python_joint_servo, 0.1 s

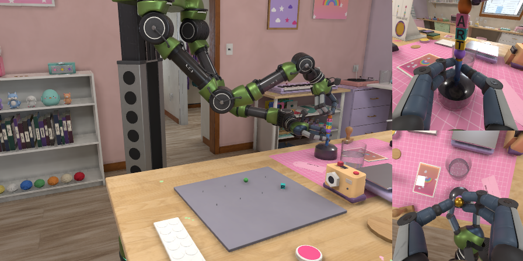R joints -15 36 85 9 -75 131, 751 -74 175, 37 -26 -89, -56 -83 1, 13, tips 0 -16 129, 12 15 131, -12 14 131. L joints -15 21 65 86 -50 5, 741 -71 81, 90 -42 -14, -43 -90 0, 7, tips 0 13 145, 12 -11 146, -12 -10 146. Torso joints 551. Base. Camera 635 -1369 467, -31 91 -28, 95 32 -2
right.servo_j([-0.263, 0.632, 1.481, 0.157, -1.314, 2.282])
right.gripper.move(0.013)
right.move_thumb(0.000, -0.016, 0.129)
right.move_index(0.012, 0.015, 0.131)
right.move_middle(-0.012, 0.014, 0.131)
left.servo_j([-0.268, 0.361, 1.138, 1.495, -0.873, 0.082])
left.gripper.move(0.007)
left.move_thumb(0.000, 0.013, 0.145)
left.move_index(0.012, -0.011, 0.146)
left.move_middle(-0.012, -0.010, 0.146)
torso.move(0.551)
base.move(0.000, 0.000, 0.000)

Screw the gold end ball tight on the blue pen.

right.servo_j([-0.155, 0.642, 1.465, 0.575, -1.500, 1.780])
right.gripper.move(0.015)
right.move_index(0.012, 0.016, 0.131)
right.move_middle(-0.012, 0.016, 0.131)
left.servo_j([-0.268, 0.362, 1.137, 1.496, -0.873, 0.081])
left.gripper.move(0.000)
left.move_thumb(0.000, 0.004, 0.142)
left.move_index(0.012, -0.004, 0.144)
left.move_middle(-0.012, 0.000, 0.142)
